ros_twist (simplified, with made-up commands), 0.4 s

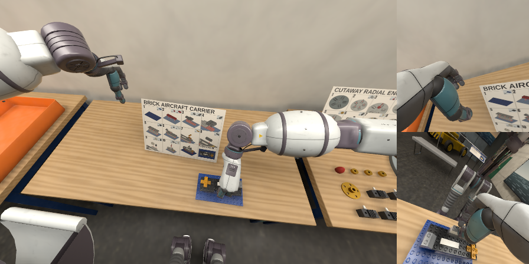R 312 -85 124, -5 6 -100, -98 19 6, 3, tips 22 45 152, 30 68 154, 5 68 154. L 588 386 350, 0 0 -100, -93 -36 0, 69, tips 21 -13 153, 30 -103 155, 6 -102 154. Base. Camera 149 9 734, 58 7 -81, 12 -99 0

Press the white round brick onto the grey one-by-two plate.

right_twist: {linear: {x: -0.004, y: -0.007, z: -0.002}, angular: {x: 0.00, y: 0.00, z: 0.00}}
right_gripper: {position: 0.000}
right_thumb: {thumb_x: 0.002, thumb_y: 0.003, thumb_z: -0.003}
right_index: {index_x: 0.002, index_y: -0.002, index_z: -0.001}
right_middle: {middle_x: -0.002, middle_y: -0.004, middle_z: -0.004}
left_twist: {linear: {x: 0.000, y: 0.000, z: 0.000}, angular: {x: 0.00, y: 0.00, z: 0.00}}
left_gripper: {position: 0.068}
left_thumb: {thumb_x: 0.000, thumb_y: 0.000, thumb_z: 0.000}
left_index: {index_x: 0.000, index_y: 0.000, index_z: 0.000}
left_middle: {middle_x: 0.000, middle_y: 0.000, middle_z: 0.000}
cmd_vel: {linear: {x: 0.000, y: 0.000}, angular: {z: 0.000}}
